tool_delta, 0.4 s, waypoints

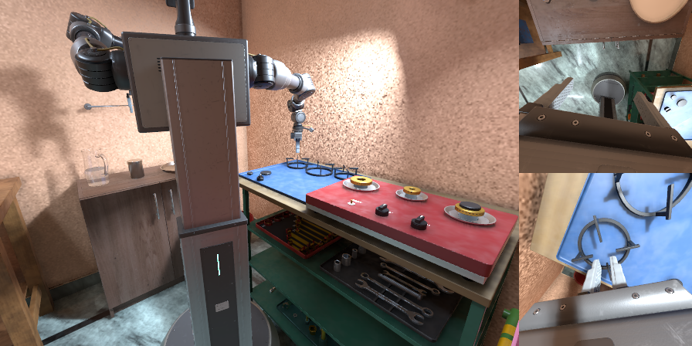R 235 326 1500, 0 100 -1, -13 -1 -99, 18. L -600 45 1286, 0 100 0, 93 0 37, 110. Base. Camera 436, -1 30 95, 100 2 0

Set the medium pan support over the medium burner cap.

R501498504501500499500 L498501499 B500500500
